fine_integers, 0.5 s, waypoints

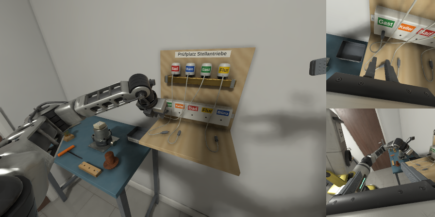R 310 -65 343, -28 93 -25, 96 26 -13, 110. L 487 308 104, 62 10 -78, 15 -99 0, 23. Base. Camera 118 49 342, 77 49 -41, 54 -84 0
30989,-6475,34258,-12335,-14427,-7910,11000,48738,30824,10424,-29043,-2189,-10268,2337,0,0,0

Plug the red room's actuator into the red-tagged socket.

30981,-6385,34277,-12331,-14454,-7947,11000,47356,30583,8650,-30021,2217,-10462,2337,-46,3,-2
